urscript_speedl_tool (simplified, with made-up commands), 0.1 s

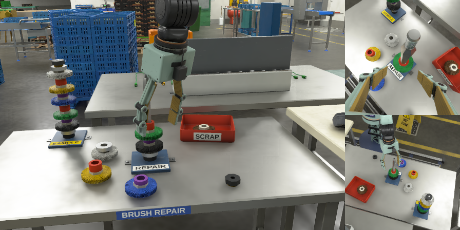R -51 357 891, -18 97 19, 73 0 69, 112. Camera 505, -1 35 94, 100 2 0

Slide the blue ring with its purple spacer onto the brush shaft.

speedl(in_tool([-0.059, -0.075, 0.016, -0.14, -0.22, 0.51]), a=5)
rq_move(93)
